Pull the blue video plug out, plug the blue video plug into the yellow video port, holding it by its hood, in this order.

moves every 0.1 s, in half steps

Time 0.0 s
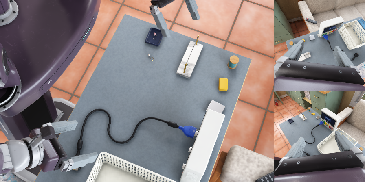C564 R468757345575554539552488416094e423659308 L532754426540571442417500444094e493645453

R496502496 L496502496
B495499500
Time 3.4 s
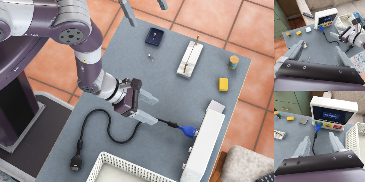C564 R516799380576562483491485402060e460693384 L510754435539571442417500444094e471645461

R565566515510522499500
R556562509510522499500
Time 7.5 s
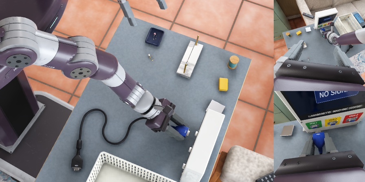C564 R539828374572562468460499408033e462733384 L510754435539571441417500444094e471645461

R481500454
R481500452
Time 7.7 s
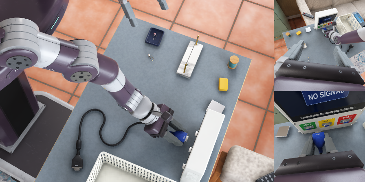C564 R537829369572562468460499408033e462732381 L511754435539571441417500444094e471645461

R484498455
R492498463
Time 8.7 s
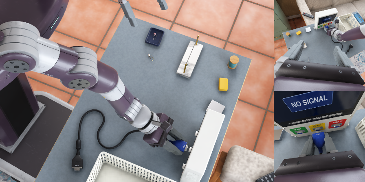C564 R537829363572562468460499409033e462732376 L510754435539571441417500444094e471645461

hold
R493498496
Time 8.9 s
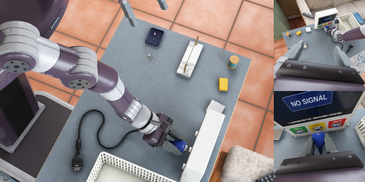C564 R536829363572562468460499408033e462732376 L510754435539571441417500444094e471645461

hold
hold
R499498496
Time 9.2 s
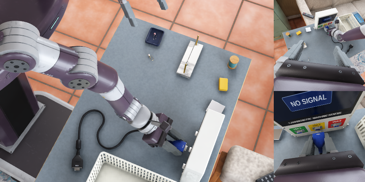C564 R536829363572562468460499408033e462731376 L510754435539571441417500444094e471645461

R502498493
R502498493
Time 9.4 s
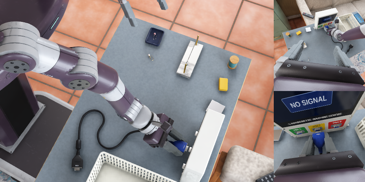C564 R537829362572562468460499409033e462732376 L510754435539571441417500444094e471645461

R502498493
R502498493500500500500
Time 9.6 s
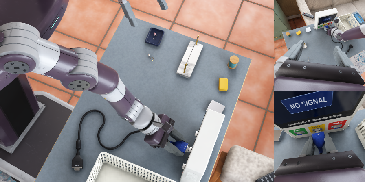C564 R538829362572562468460499408033e462732375 L510754435539571441417500444094e471645461

R504498493
R506498489
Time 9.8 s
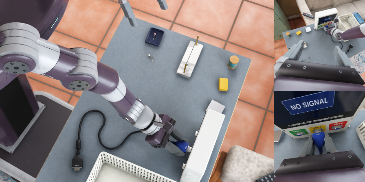C564 R538829362572562468460499408033e462732375 L510754435539571441417500444094e471645461

R507498487
R512498486
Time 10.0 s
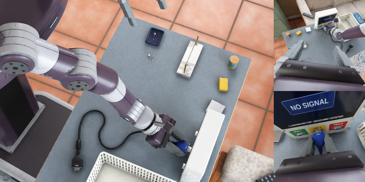C564 R539828362571562468460499408033e462733375 L510754435539571441417500444094e471645461

R516498485 L502502490
R517496483
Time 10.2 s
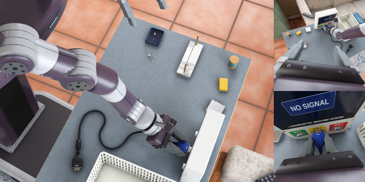C564 R539828362571562468460499408033e462733375 L510754435540571441417500444094e471645461

hold
R506498489
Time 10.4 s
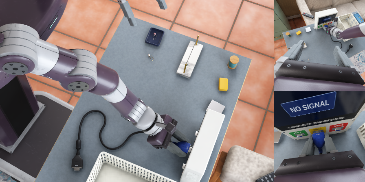C564 R540829362571563468460499408033e462733375 L510754435539571441417500444094e471645461

R500498492
R494498494
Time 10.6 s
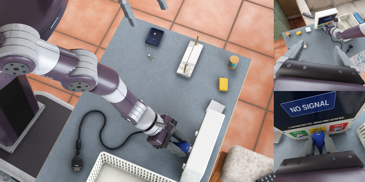C564 R540829362572562468460499408033e462733375 L510754435539571441417500444094e471645461

R489498497
hold
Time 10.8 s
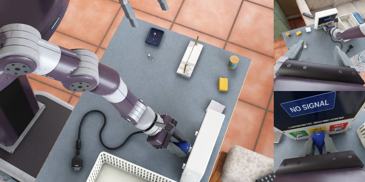C564 R540829362572562468460499408033e462733375 L511754434539571441417500444094e471645461

hold
R487498496500500500500
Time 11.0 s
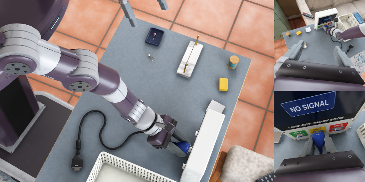C564 R540829362572562468460499408033e462733375 L510754435539571441417500444094e471645461

R487498496500500500527
hold
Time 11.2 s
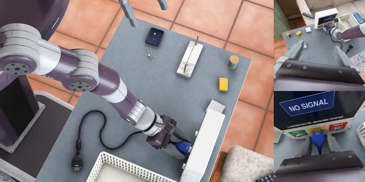C564 R539829362571562468460499408059e462732375 L510754435539571441417500444094e471645461

R492496497
hold
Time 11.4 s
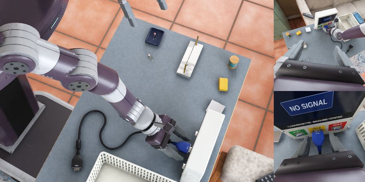C564 R539828362572562468460499408060e462732375 L510754435539571441417500444094e471645461

R494496497
R486482503
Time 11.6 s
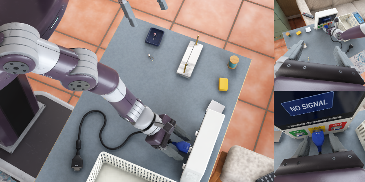C564 R538828362572562468460499408060e462732375 L510754435539571441417500444094e471645461

R476464507
R470442507
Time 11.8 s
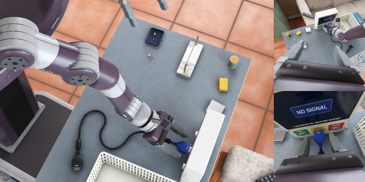C564 R536823363572562468460499408060e463727376 L510754435539571441417500444094e471645461

R472428505
R477424505
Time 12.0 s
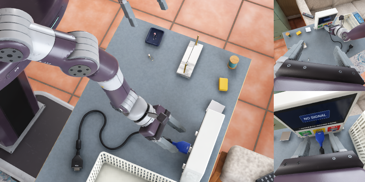C564 R533814365572562468460499408060e464717377 L510754435539571441417500444094e471645461

R483426503
R487442498
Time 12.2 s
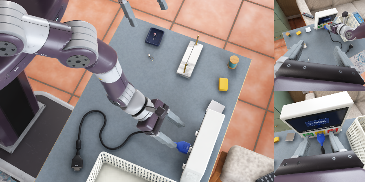C564 R531806365572562469460499408060e463708378 L510754435539571441417500444094e471645461

R492460497
R493480496
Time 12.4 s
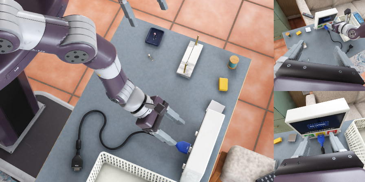C564 R531803366572562468460499408060e463704378 L510754435539571441417500444094e471645461

R496494496
hold
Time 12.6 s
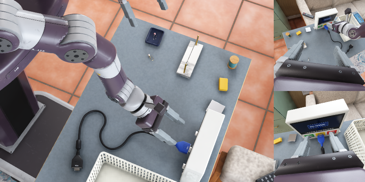C564 R531803365572562468460499408060e463703378 L510754435539571441417500444094e471645461

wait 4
R497500494
hold
